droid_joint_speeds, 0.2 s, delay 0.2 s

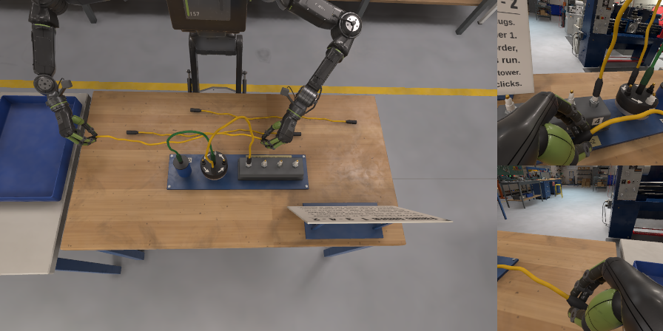R joints 61 81 -88 81 155 -28 -34, 495 -431 105, 13 60 -79, 99 -8 10, 11, tips 15 33 124, 23 59 125, 6 59 125, -10 42 56, -22 41 51. L joints 48 69 -71 104 81 -16 44, 498 217 107, 6 -69 -72, -100 -3 -6, 11, tips 14 -33 124, 23 -58 125, 6 -59 125, -10 -42 56, -22 -41 51. Torso joints 465. Base. Camera 1005 90 1111, -37 6 -93, 1 100 6

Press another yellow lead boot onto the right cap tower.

[-1.61, -0.08, 1.76, 0.29, 0.11, 0.19, 0.02, 1.00, 0.000, 0.000, 0.000, 0.000, 0.000, 0.000, 0.000, 0.000, 0.000, 0.000, 0.000, 0.000, 0.000, 0.000, 0.000, -0.93, -0.12, 1.03, -0.07, 1.30, 0.00, -1.22, 1.00, 0.000, 0.000, 0.000, 0.000, 0.000, 0.000, 0.000, 0.000, 0.000, 0.000, 0.000, 0.000, 0.000, 0.000, 0.000, 0.000, 0.000, 0.000, 0.00]
